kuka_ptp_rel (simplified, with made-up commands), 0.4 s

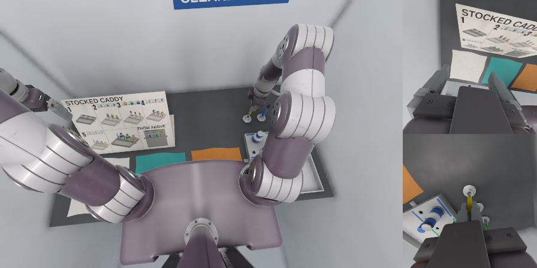R joints 17 37 32 87 1 25 -92, 444 -305 124, -1 1 -100, 96 -27 -1, 11. L joints 45 26 -6 109 0 52 -45, 337 463 342, 0 0 -100, 0 -100 0, 94. Torso joints 802. Base. Head -6 66. Camera 2 -5 855, 40 -4 -91, -10 -100 0

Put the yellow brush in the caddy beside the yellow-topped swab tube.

R: PTP_REL {A1 0.46, A2 -5.04, A3 -0.56, A4 3.40, A5 -0.06, A6 2.18, A7 -0.39}
R: GRIP(0.0)
L: PTP_REL {A1 0.05, A2 -0.03, A3 0.01, A4 0.04, A5 0.02, A6 -0.03, A7 -0.06}
